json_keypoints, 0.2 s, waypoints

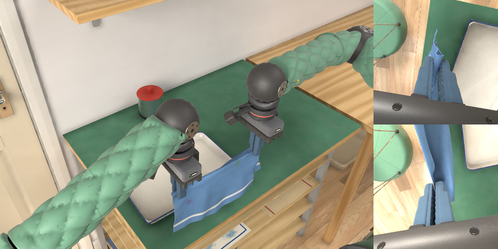R 486 -4 199, 0 0 -100, 100 -1 0, 3. L 487 236 201, 0 0 -100, 100 -1 0, 10. Base. Camera 41 523 838, 63 -44 -64, -58 -82 -1
{"right": {"points": [485.4, -3.7, 319.0, 474.4, -3.5, 199.0, 497.2, -3.7, 199.0]}, "left": {"points": [486.7, 236.3, 320.6, 502.0, 236.1, 200.7, 472.5, 236.4, 200.5]}, "base": [0.0, 0.0, 0.000]}

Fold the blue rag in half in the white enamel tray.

{"right": {"points": [485.3, -3.8, 319.0, 474.5, -3.7, 199.0, 497.1, -3.9, 199.0]}, "left": {"points": [486.6, 236.4, 320.6, 499.9, 236.2, 200.7, 474.6, 236.5, 200.6]}, "base": [0.1, 0.0, 0.000]}
